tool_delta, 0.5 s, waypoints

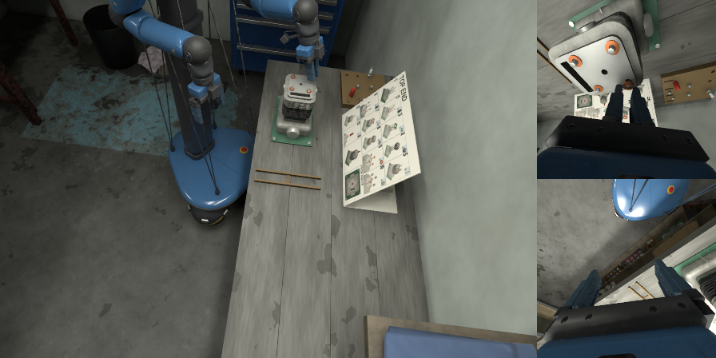R -126 853 763, 8 99 -6, 60 0 80, 94. L 223 826 927, 27 94 -20, 59 0 81, 16. Base. Camera 1046, 7 86 51, 100 -8 0

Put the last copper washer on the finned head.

R500500500 L503500508500500500484 B500500500
